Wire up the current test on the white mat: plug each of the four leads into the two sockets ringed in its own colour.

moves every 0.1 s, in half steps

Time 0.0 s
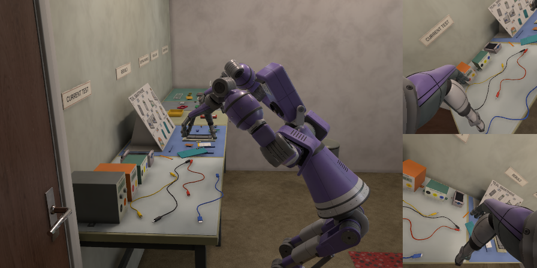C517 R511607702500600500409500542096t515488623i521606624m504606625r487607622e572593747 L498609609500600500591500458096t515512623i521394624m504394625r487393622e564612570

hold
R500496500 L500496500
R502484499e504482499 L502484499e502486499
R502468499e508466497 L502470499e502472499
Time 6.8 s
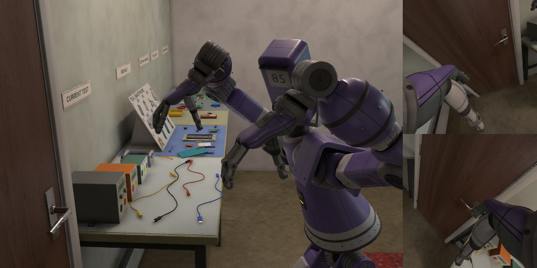C517 R483574515500600500402500482096t515488623i521606624m504606625r487607622e515559588 L526576432500600500598500518096t515512623i521394624m504394625r487393622e607575441

hold
hold
hold
hold
hold
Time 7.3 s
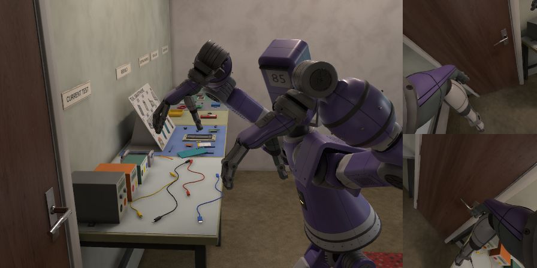C517 R483574515500600500402500482096t515488623i521606624m504606625r487607622e515559588 L526576432500600500598500518096t515512623i521394624m504394625r487393622e607575441

Ri499500500m500490500r500497501
Ri497500500m500466493r500476499
Ri495500500m501446471r501442481
Ri495500500m502452457r502441455
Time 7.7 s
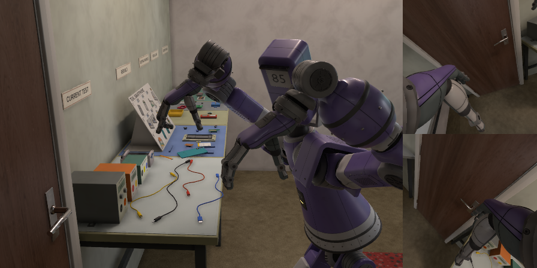C517 R483574515500600500402500482078t515488623i517605624m505558606r488560612e515559588 L526576432500600500598500518096t515512623i521394624m504394625r487393622e607575441

Rm501475463r503464450
hold
Rm501498493r501500487
Rm501500495r500501495
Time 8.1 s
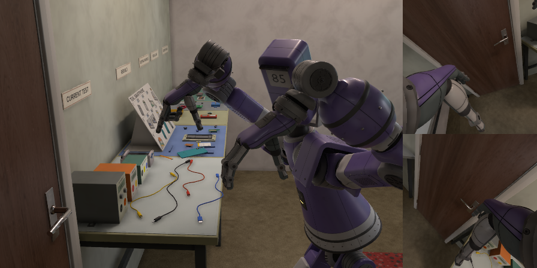C517 R483574515500600500402500482072t515488623i515605624m506543578r490540568e515559588 L526576432500600500598500518096t515512623i521394624m504394625r487393622e607575441

Rm500500496r500501497
hold
hold
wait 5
R495512511t500505502i500490502
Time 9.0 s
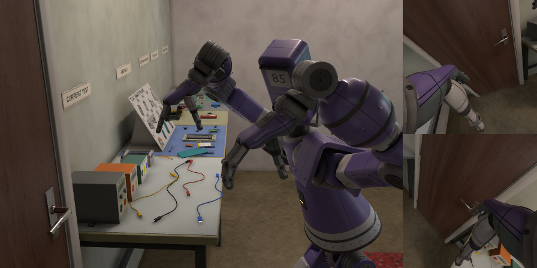C517 R483574515500600500402500481071t515488623i515605624m506544575r490540566e515559588 L526576432500600500598500518096t515512623i521394624m504394625r487393622e607575441

R489526522497500500500t500510501i500484500
R480546538494500499500t500511501i500484496
R474562553494500499500t500511500i500488490
R469574564494500499500t500510495i501489484
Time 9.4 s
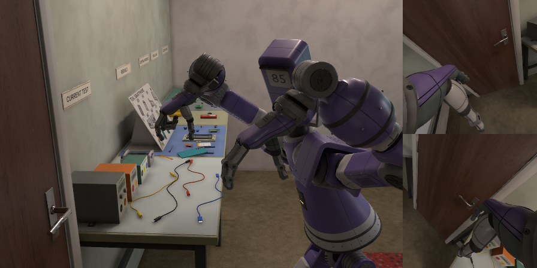C517 R479585524500600497402500481046t515502624i515583617m506544575r490540566e509564598 L526576432500600500598500518096t515512623i521394624m504394625r487393622e607575441

R467580567493500497500t500511488i501490488
R467582567493500497500t500512483i501490493
R466584570493500497500t500510487i501490498
R467582567493500497500t501511493i501495499
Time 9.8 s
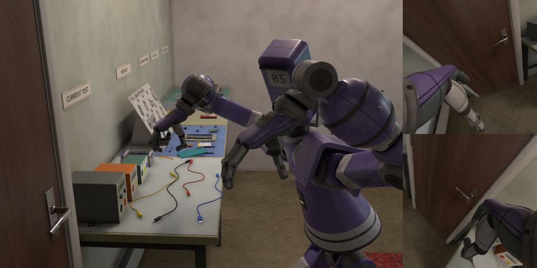C517 R473600536501600492402500481027t516516608i517571608m506544575r490540566e503576617 L526576432500600500598500518096t515512623i521394624m504394625r487393622e607575441

R465584569493500497500t501510498i500495500
R467582567494500499500t501505500i500498500
R466584570494500499500t500506498i501491497m500500498r500500498
R466584570492500499500t500499500i500499500m501500500r500499500
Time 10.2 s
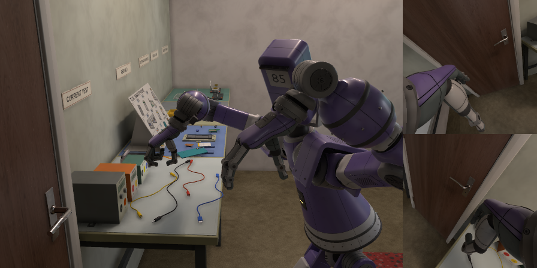C517 R465620553502599487402500481012t517526606i518564606m506543573r490540565e503589634 L526576432500600500598500518096t515512623i521394624m504394625r487393622e607575441

R466582570492500499500t501502500m500500501
R467580567493500497500t500502500i500498500m500500501r500500501
R465584569494500499500t501511496i502489495m500500497r500501498
R467584567493500500500t500501500i500499500m500501500r500501500
